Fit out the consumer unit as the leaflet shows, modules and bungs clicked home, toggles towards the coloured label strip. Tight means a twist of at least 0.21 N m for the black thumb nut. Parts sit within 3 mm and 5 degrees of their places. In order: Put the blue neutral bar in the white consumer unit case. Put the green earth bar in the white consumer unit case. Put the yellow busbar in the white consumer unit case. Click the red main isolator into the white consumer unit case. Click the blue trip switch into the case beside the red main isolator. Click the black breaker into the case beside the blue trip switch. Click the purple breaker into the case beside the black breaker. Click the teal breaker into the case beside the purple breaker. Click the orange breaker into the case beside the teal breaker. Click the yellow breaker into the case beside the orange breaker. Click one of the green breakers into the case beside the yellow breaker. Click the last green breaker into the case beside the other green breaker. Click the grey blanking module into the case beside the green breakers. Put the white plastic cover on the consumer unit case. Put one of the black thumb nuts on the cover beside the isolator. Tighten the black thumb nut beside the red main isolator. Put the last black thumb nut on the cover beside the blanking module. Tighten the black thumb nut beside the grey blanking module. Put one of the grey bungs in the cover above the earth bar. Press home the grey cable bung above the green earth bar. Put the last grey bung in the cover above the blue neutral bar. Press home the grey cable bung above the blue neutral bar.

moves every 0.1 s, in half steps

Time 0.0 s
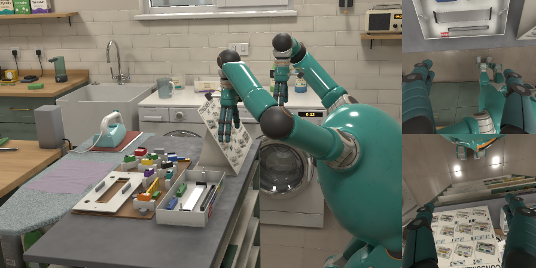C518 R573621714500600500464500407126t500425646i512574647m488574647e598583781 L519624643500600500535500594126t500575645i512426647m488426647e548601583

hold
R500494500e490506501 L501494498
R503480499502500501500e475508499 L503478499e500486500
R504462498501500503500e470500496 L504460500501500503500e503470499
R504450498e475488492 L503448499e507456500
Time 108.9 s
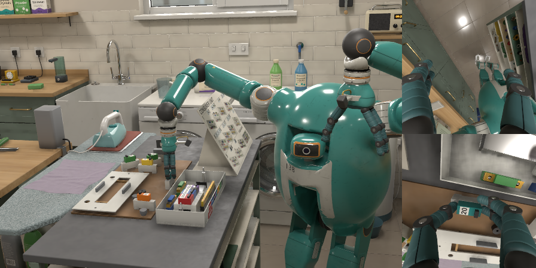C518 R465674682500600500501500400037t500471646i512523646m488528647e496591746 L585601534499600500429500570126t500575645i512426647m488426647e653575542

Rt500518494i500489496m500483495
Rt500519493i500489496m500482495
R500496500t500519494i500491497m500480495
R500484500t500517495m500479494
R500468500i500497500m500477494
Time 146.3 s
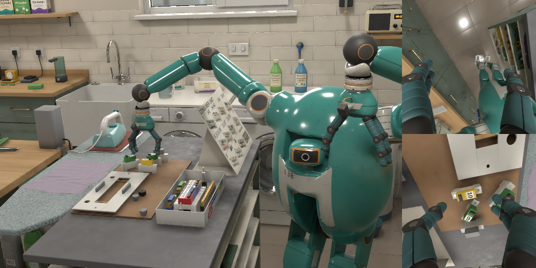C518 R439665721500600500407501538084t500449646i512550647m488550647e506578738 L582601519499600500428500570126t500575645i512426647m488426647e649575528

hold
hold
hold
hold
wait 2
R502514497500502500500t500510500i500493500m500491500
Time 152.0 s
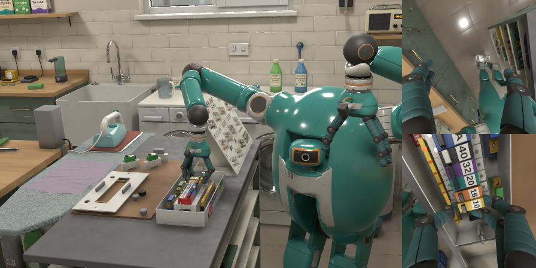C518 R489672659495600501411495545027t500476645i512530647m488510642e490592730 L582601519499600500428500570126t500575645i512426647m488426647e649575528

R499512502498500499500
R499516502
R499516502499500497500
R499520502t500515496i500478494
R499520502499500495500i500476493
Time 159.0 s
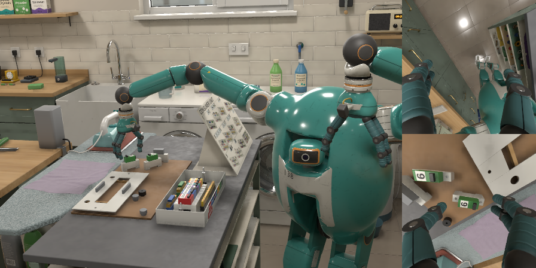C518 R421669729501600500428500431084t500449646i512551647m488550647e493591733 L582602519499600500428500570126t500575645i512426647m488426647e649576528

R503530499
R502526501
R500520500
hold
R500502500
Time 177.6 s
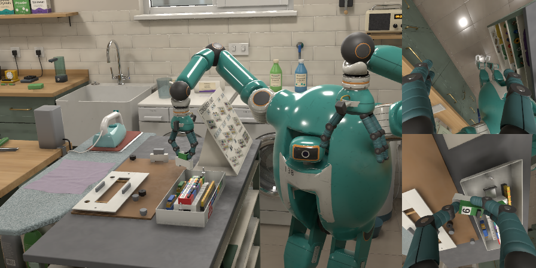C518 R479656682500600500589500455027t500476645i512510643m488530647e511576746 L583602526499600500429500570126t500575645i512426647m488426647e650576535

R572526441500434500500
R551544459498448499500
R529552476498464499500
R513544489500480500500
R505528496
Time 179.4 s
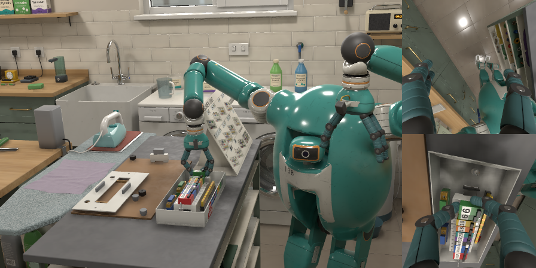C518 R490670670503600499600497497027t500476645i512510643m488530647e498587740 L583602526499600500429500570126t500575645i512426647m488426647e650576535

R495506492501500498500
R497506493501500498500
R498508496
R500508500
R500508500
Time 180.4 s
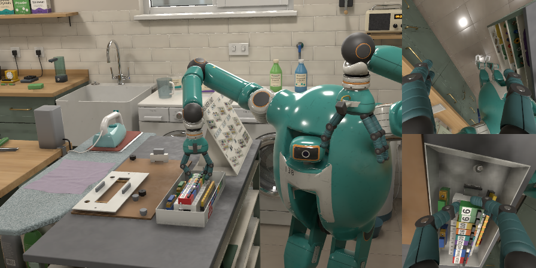C518 R489673669502600500600498497027t500476645i512510643m488530647e495589739 L583602526499600500429500570126t500575645i512426647m488426647e650576535

R501520503501500503500
R500520500
R502522501t500517494m500478495
R501526503502500501500
R502528501
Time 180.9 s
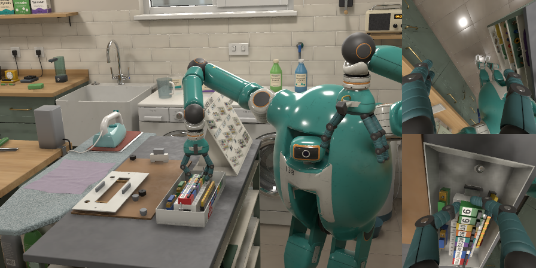C518 R489674669500600499600500497026t500477644i512510643m488531646e495590739 L583602526499600500429500570126t500575645i512426647m488426647e650576535

R498500499500500500500 L496500500
R500500500
hold
hold
R500504500502500501500 L503500499
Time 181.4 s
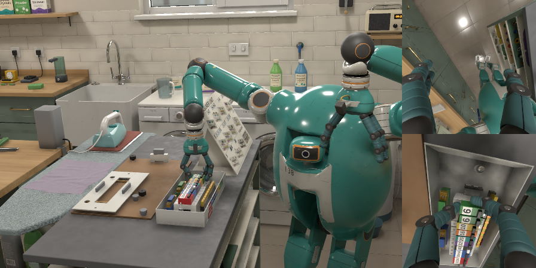C518 R489673669500600499600500497026t500478644i512510643m488531647e495589739 L583602526499600500429500570126t500575645i512426647m488426647e650576534

R500504500
hold
R502500501
R502496501501500498500
R502492501500500496500
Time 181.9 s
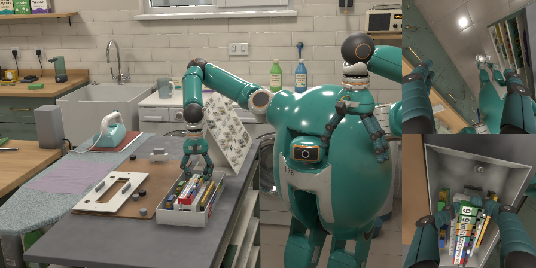C518 R489673669501600500600499497026t500477645i512510643m488531647e495589739 L583602526499600500429500570126t500575645i512426647m488426647e650576534

R500488500500500496500
R501488498
R501490498t500517494i500498500m500475493
hold
Rt500515495i500500501m500476493
R500498500t500513496i500502501m500478494
hold
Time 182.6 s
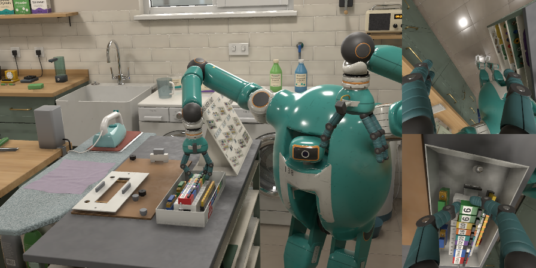C518 R489673669503600500600497497026t500477645i512510643m488531648e495589739 L583602526499600500429500570126t500575645i512426647m488426647e650576535

R502498501
hold
hold
R500500500500500500500
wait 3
R500496500t500509497m500485497
R500492500t500502500m500496500
R500492500t500499500i500501500m500501500
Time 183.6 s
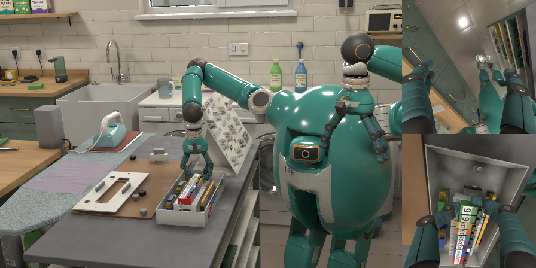C518 R489672669503600500600497497028t500477645i512511644m488532649e495589739 L583602526499600500429500570126t500575645i512426647m488426647e650576534

R500492500t500498500i500503500m500502500
Rt500497499i500504500m500503499
R500496500501500498500t500495500i500508501m500504499
R500488500t500490500i500518502m500507499
R500472500i500518502m500503499
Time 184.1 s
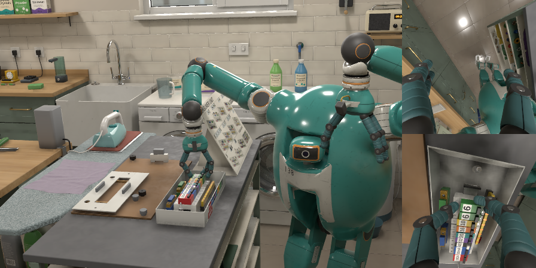C518 R489671669503600500600497497037t500472645i512516644m488536648e496589739 L583602526499600500429500570126t500575645i512426647m488426647e650576534

R500446500i500514502m500499499
R500426500i500508501m500496499
R502424501
R500434500
R499454502
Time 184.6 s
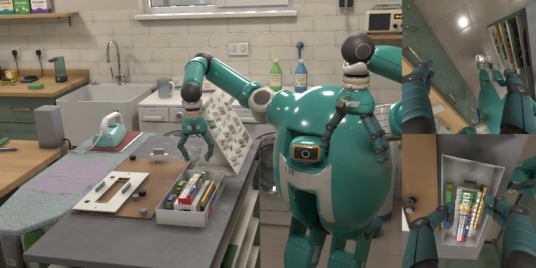C518 R489653669503600500600497497053t500465645i512533646m488535647e500584742 L583602526499600500429500570126t500575645i512426647m488426647e650576535

R499472502m500499500
R500486500
hold
hold
hold
B497498500
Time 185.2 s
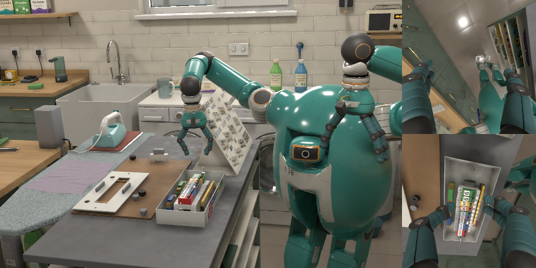C518 R489649669504600500600496497052t500465645i512534646m488535647e501583742 L583602526499600500429500570126t500575645i512426647m488426647e650576534

B488494501
B480491501
B481491501
hold
hold
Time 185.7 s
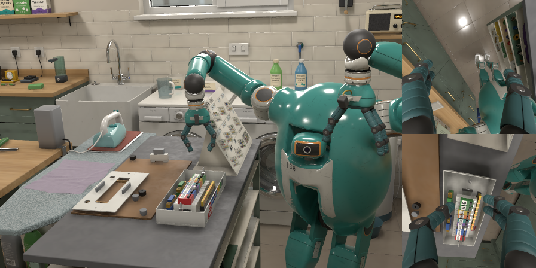C518 R492649678503600499600497497052t500465645i512534646m488535647e503583749 L586601535499600499429500570126t500575645i512426647m488426647e653576542

hold
hold
hold
hold
hold
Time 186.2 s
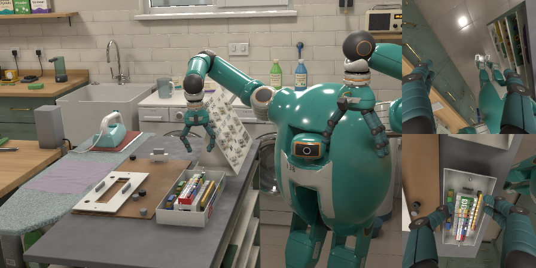C518 R492649676503600500600497497052t500465645i512534646m488535647e503583749 L586602533499600500429500570126t500575645i512426647m488426647e653576542

hold
hold
hold
R489502510500508500500t500494500i500507500m500505500
R475506518500520500500t500486500i500515500m500514500
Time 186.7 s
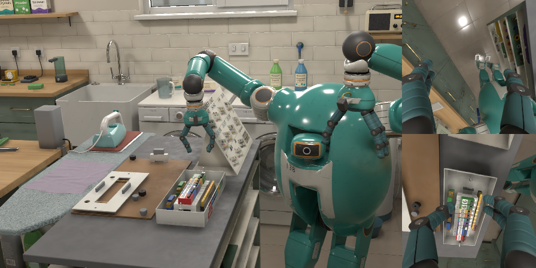C518 R491649676504600500600496497053t500465645i512534646m488535647e504583749 L585602533499600500429500570126t500575645i512426647m488426647e653576542

R456508529502538501500t500485500i500516500m500515500
R443510540502556501500t500489500
R437512546502568501500
R437514549502574501500 L500500500
R441512546503576502500
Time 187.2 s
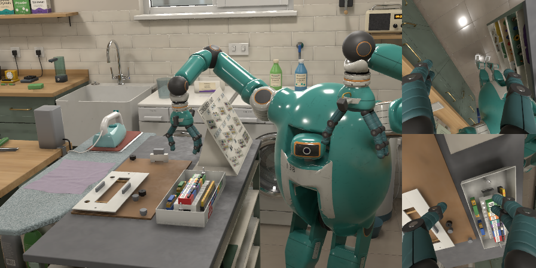C518 R476652687503600500584497446084t500449646i512550646m488550647e509578751 L585602533499600500429500570126t500575645i512426647m488426647e653576542

R447510545503576502500
R453510546502576501500
R456510548502578501500
R461510549502578501500
R464510551503576499500
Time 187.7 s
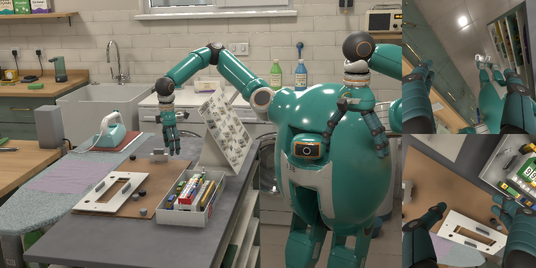C518 R464655700502600500526499404084t500449646i512550646m488550647e512575752 L585602533499600500429500570126t500575645i512426647m488426647e653576542

R468510553503576499500
R470510552502576501500
R474508554502576501500
R476508558502576501500
R479510562502576501500
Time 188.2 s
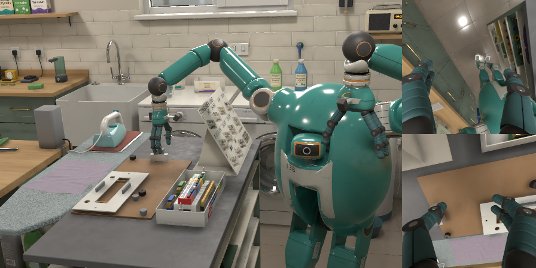C518 R456658715502600500456501410084t500449646i512550646m488550647e515572751 L585602533499600500429500570126t500575645i512426647m488426647e653576542

R482510564502576501500
R484510565502578501500
R485510571502576501500
R485510575502574501500
R484510577500572500500
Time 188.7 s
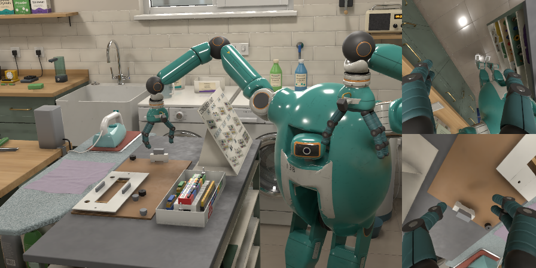C518 R451660733501600500408501461084t500449646i512550646m488550647e517570750 L585602533499600500429500570126t500575645i512426647m488426647e653576542

R484514572500562500500
R487516563500546500500
R492518540502526501500
R496518518502510501500
R500514504
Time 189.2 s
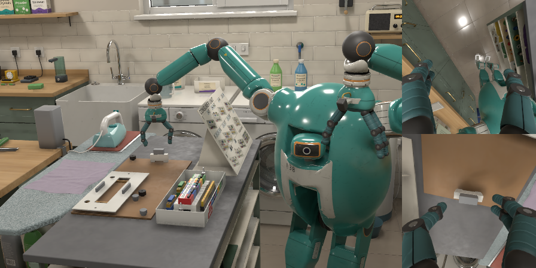C518 R449665747500600500400500496084t500449646i512550646m488550647e515572750 L585602533499600500429500570126t500575645i512426647m488426647e653576542

hold
hold
hold
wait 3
R501512498t500510500i500491500m500492500
R502526497499498502500t500514500i500487500m500488500
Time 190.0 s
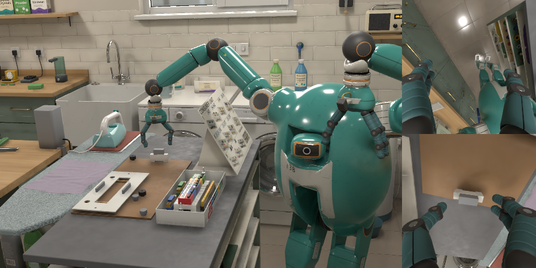C518 R449666747500600500400500496082t500450646i512549646m488549647e514572750 L585602533499600500429500570126t500575645i512426647m488426647e653576542

R500534496m500488500
R499530497t500506500i500488500m500488500
R500524500t500508500i500488500m500488500
R500520500t500511500i500488500m500488500
Rt500512500i500488500m500488500
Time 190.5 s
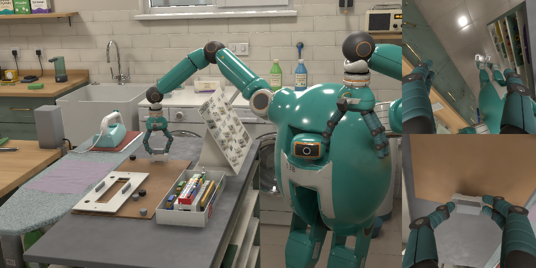C518 R449674746500600500400500495047t500467646i512530647m488531647e512575751 L585602533499600500429500570126t500575645i512426647m488426647e653576542

R500504500t500511500i500495500m500495500
Rt500500499i500495500m500499500
R500500500t500504499i500498500m500495499
Rt500511496i500493498m500488497
Rt500519494i500489496m500483495
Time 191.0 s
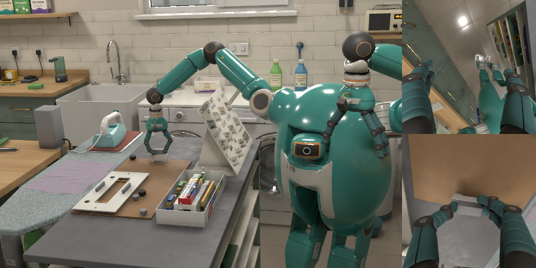C518 R449674746500600500400500495034t500473645i512521646m488528647e512575750 L585602533499600500429500570126t500575645i512426647m488426647e653576542

Rt500520493i500488496m500482495
R500498500t500519494i500491497m500480494
R500486500500496500500m500478494
R500468496500490500500t500516495m500476493
R503442483500470500500i500499500
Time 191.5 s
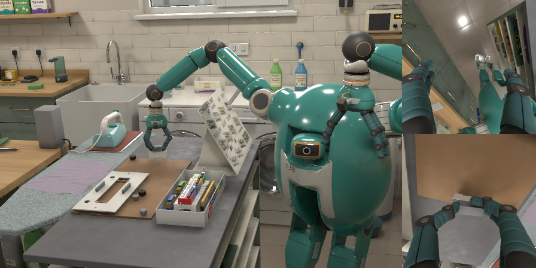C518 R449669746499600500401499489027t500476645i512510642m488530647e513573751 L585602533499600500429500570126t500575645i512426647m488426647e653576542

R506426466500448500500
R513432445500434500500
R517452426500426500500
R517476419500422500500
R516490421500422500500
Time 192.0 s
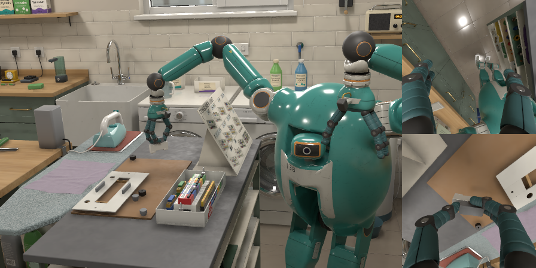C518 R453656728499600500428499431027t500476645i512510642m488530647e519570752 L585602533499600500429500570126t500575645i512426647m488426647e653576542

R516498423500422500500
R517500426500422500500
R519500427500422500500
R523500432500422500500
R528500435500422500500
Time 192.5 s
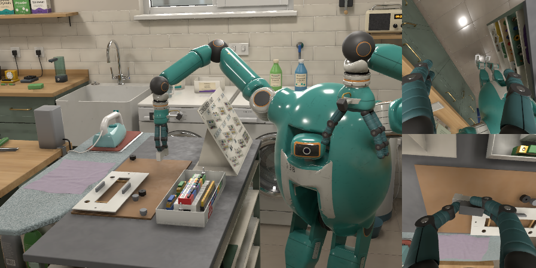C518 R458656709500600500493500400027t500476645i512510642m488530647e515573752 L585602533499600500429500570126t500575645i512426647m488426647e653576542

R532500435498422499500
R538500439498422499500
R543500442500424500500
R549500443499424502500
R554500446500422500500
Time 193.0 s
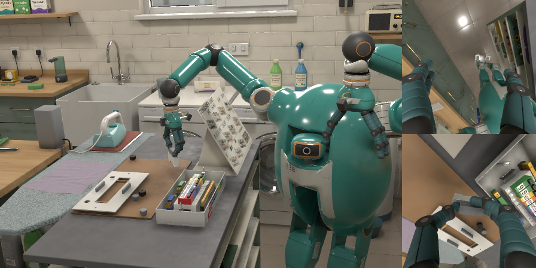C518 R469656693500600500561500421027t500476645i512510642m488530647e511577752 L585602533499600500429500570126t500575645i512426647m488426647e653576542

R562500449500422500500
R566500449498422499500
R572500448498424499500
R575504447500428500500
R562522456500440500500
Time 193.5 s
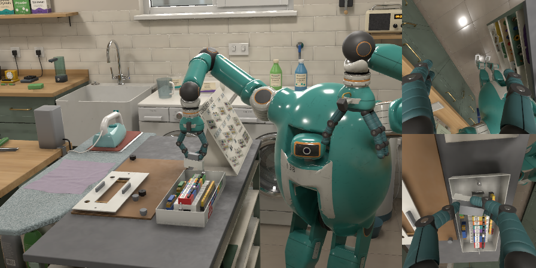C518 R486656680500600500597500474027t500476645i512510642m488530647e506581750 L585602533499600500429500570126t500575645i512426647m488426647e653576542

R543538468498454499500
R524540484498474499500
R510530495500490500500
R503514499
hold
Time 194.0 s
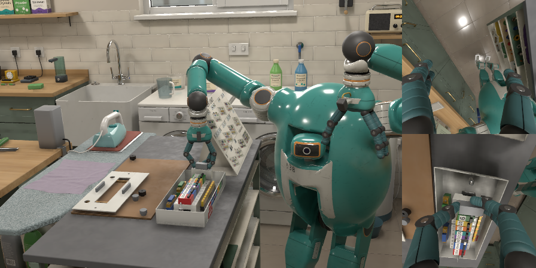C518 R492664675500600500600500496027t500476645i512510642m488530647e500586747 L585602533499600500429500570126t500575645i512426647m488426647e653576542

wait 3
Rt500514495m500475492
hold
hold
R499502497
R496506495501500498500
R494508494
R494510494499500497500
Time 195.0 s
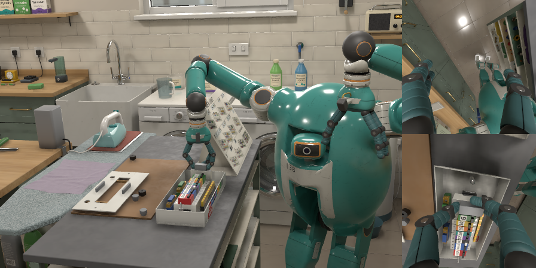C518 R492665675501600500600499496027t500476645i512510642m488530647e499587746 L585602533499600500429500570126t500575645i512426647m488426647e653576542

R496510495499502497500
R496508495
R496508495
R498510496
R498512499
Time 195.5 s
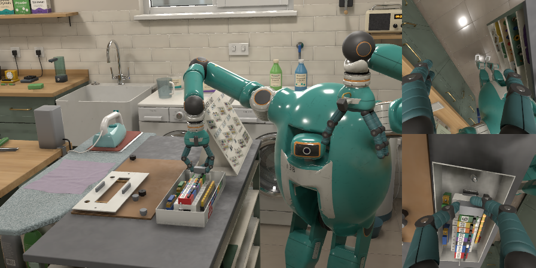C518 R490668673502600500600498495027t500476645i512510642m488530647e496590745 L585602533499600500429500570126t500575645i512426647m488426647e653576542

R500512500
R500510500
R500510500
R500510500
R500512500
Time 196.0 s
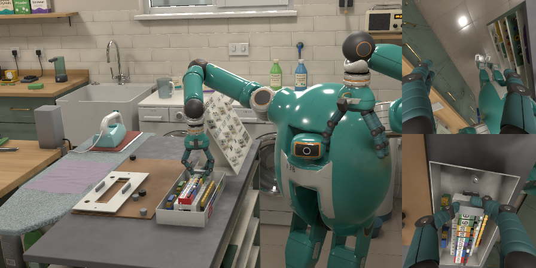C518 R490671673502600500600498495027t500476645i512510642m488530647e496591745 L585602533499600500429500570126t500575645i512426647m488426647e653576542

R500512500
R500510500
R500514500
R498514499
R500516500
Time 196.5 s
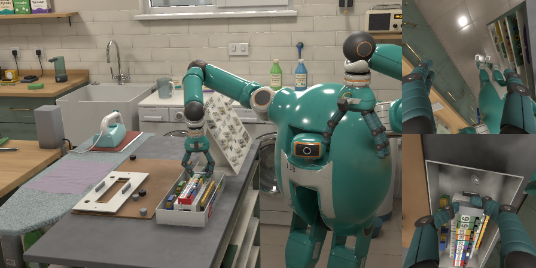C518 R490673673502600500600498495027t500476645i512510642m488530647e495592744 L586602533499600500429500570126t500575645i512426647m488426647e653576542

R499518502501500503500t500515496m500478493
R499522502
R499522502501500503500
R500524500501500503500t500517494m500479496
R500528500
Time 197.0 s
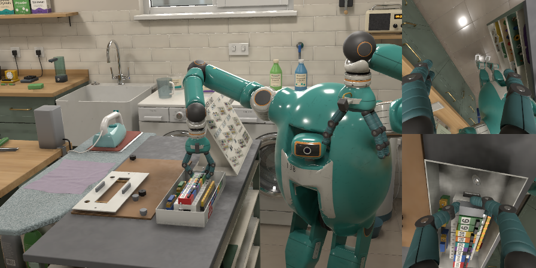C518 R490674673499600499600501496026t500477644i512510642m488531645e495592744 L586602533499600500429500570126t500575645i512426647m488426647e653576542

R500532500
R500502500 L496500500
R500500500
hold
hold
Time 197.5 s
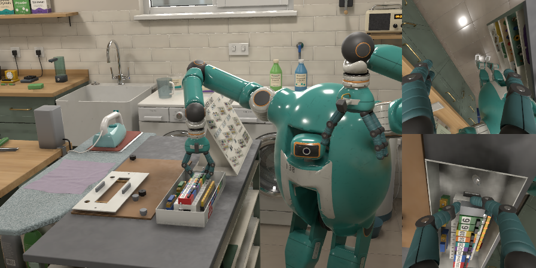C518 R490674673500600500600500496026t500478644i512510642m488532646e495592744 L585602533499600500429500570126t500575645i512426647m488426647e653576542

hold
hold
R500498500
R500494500501500498500
R500490500499500497500
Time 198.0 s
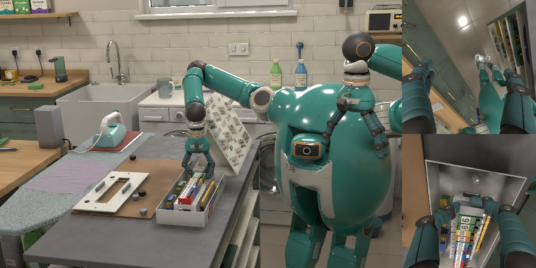C518 R490673673501600500600499496026t500477644i512510642m488531647e495592744 L585602533499600500428500570126t500575645i512426647m488426647e653576542

R500488500499500497500
R500488500t500517494i500499500m500476494
hold
R501492498500500500500
hold
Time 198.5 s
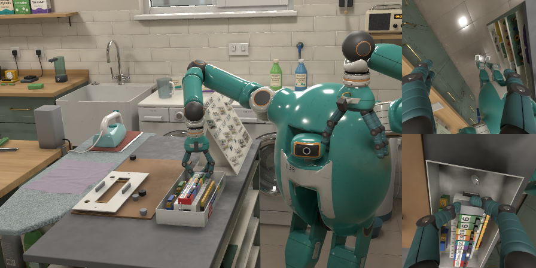C518 R490673673502600500600498496025t500478645i512509642m488532648e495592744 L585602533499600500429500570126t500575645i512426647m488426647e653576542

R500500500t500514495i500501501
Rm500476494
R502498501
hold
R500500500
hold
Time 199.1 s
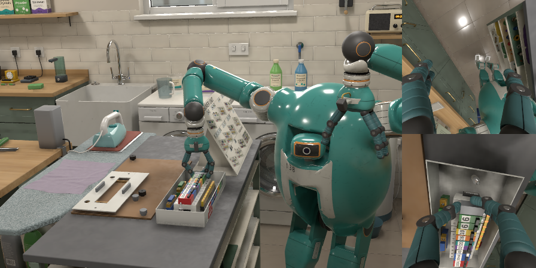C518 R490673673502600500600498496026t500478645i512510643m488532648e495592744 L585602533499600500429500570126t500575645i512426647m488426647e653576542

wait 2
Rm500478494
R500496500t500506498m500489498
R500492500t500499500m500500501
R500492500t500498500i500502500m500502500
Rt500497500i500503500m500503499
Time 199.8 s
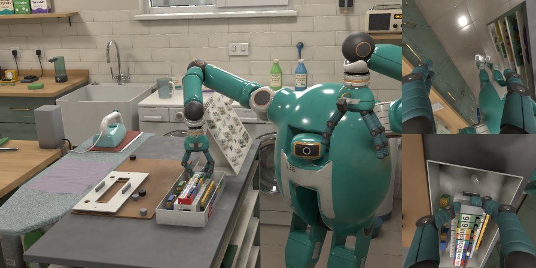C518 R490672673502600500600498496029t500476645i512510643m488534649e495592744 L585602533499600500429500570126t500575645i512426647m488426647e653576542

Rt500496500i500505500m500503499
R500496500t500491500i500516502m500507499
R500486500t500491500i500519503m500505499
R500472500t500492500i500517503m500501499
R500446500i500511501m500496499
